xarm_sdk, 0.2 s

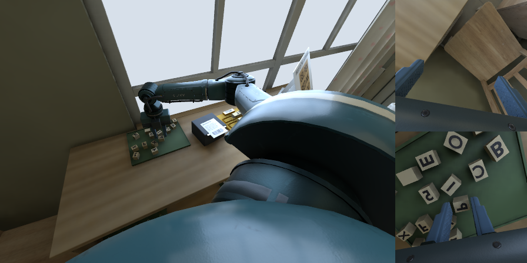R 505 -302 821, 0 -1 -100, -61 -80 0, 30. L 549 172 1050, 0 0 -100, 0 100 0, 110. Base. Head -50 45. Camera 82 -62 1297, 46 -54 -71, -76 -65 0
right.set_servo_cartesian([504.6, -302.0, 821.1, 179.8, -0.3, -37.3])
right.set_gripper_position(232)
left.set_servo_cartesian([549.1, 171.8, 1049.7, -180.0, 0.0, -180.0])
left.set_gripper_position(850)
base.move(0.0, 0.0, 0.0)
head.move(-49.6, 45.0)

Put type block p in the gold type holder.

right.set_servo_cartesian([504.6, -302.0, 811.5, 179.8, -0.4, -37.3])
base.move(-0.2, -0.1, 0.0)
